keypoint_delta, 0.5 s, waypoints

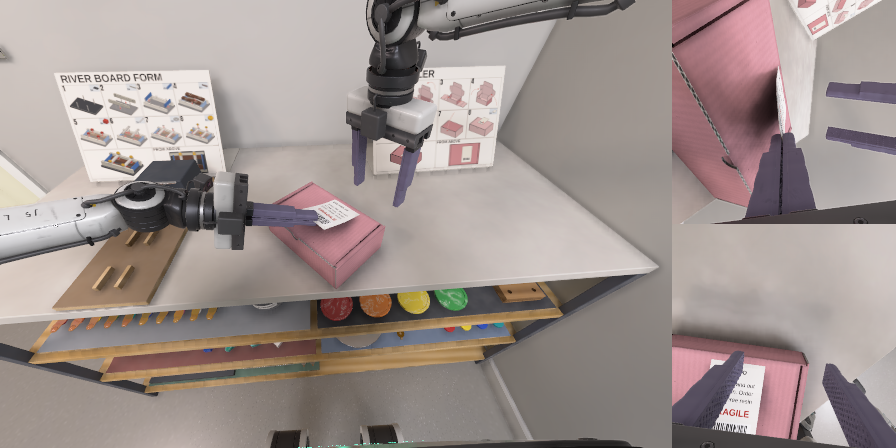R 84 270 362, 4 100 5, 72 0 -70, 86. L -51 308 317, 92 32 24, 26 -93 25, 0. Base. Camera 420, 0 72 70, 100 0 0

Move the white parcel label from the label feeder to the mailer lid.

R500500500539500462461500538 L496517496502486502501496501 B500500500
